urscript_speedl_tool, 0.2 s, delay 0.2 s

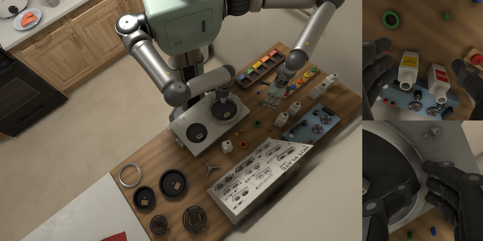R 92 1103 620, -1 99 16, -13 -16 98, 5, tips 0 -12 144, 23 9 146, 0 11 146, -23 9 146. L 344 1020 542, 0 100 0, 44 0 90, 73, tips 0 46 145, 23 -45 147, 0 -45 147, -23 -45 147. Base. Camera 1204, -12 91 40, 99 13 0

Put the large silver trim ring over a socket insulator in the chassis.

speedl(in_tool([-0.004, -0.006, 0.023, 0.05, 0.02, 0.00]), a=5) # right
rq_move(255) # right
set_thumb([0.000, 0.000, 0.000]) # right
set_index([0.000, 0.000, 0.000]) # right
set_middle([0.000, 0.000, 0.000]) # right
set_ring([0.000, 0.000, 0.000]) # right
speedl(in_tool([0.000, 0.000, 0.000, 0.00, 0.00, 0.00]), a=5) # left
rq_move(105) # left
set_thumb([0.000, 0.000, 0.000]) # left
set_index([0.000, 0.000, 0.000]) # left
set_middle([0.000, 0.000, 0.000]) # left
set_ring([0.000, 0.000, 0.000]) # left
set_base([0.000, 0.000, 0.00])
